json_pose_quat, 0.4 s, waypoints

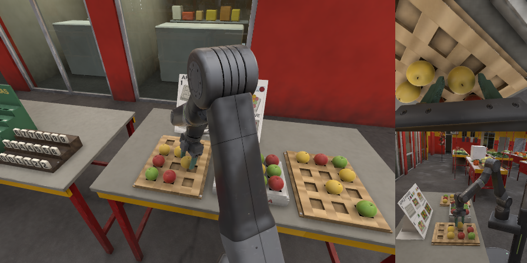R 367 420 37, -13 16 -98, -39 -92 -10, 67. Base. Camera -96 51 626, 67 45 -59, 56 -83 0
{"arm": {"position": [0.367, 0.420, 0.037], "rotation": [0.067, -0.975, 0.195, 0.079], "gripper": 0.067}, "base": [0.000, 0.000, 0.000]}

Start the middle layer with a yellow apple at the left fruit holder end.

{"arm": {"position": [0.365, 0.420, 0.034], "rotation": [0.068, -0.975, 0.194, 0.079], "gripper": 0.051}}
